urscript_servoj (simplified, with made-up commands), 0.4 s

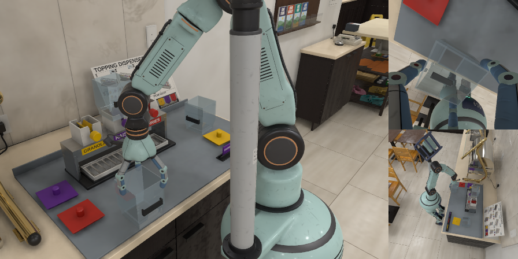R joints -41 10 130 -5 37 134, 263 234 136, 0 0 -100, 2 -100 0, 112, tips 0 -64 147, 57 33 147, -54 30 147. Torso joints 310. Base. Camera -338 643 698, 61 -63 -49, -72 -70 1
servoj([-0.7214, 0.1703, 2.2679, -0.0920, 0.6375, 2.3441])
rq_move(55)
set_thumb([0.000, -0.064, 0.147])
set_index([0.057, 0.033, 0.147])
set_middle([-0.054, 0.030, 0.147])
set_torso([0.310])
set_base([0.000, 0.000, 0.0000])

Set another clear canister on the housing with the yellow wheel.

servoj([-0.6905, 0.1089, 2.1696, -0.0735, 0.7956, 2.2908])
rq_move(83)
set_thumb([0.000, -0.047, 0.147])
set_index([0.034, 0.020, 0.147])
set_middle([-0.032, 0.018, 0.146])
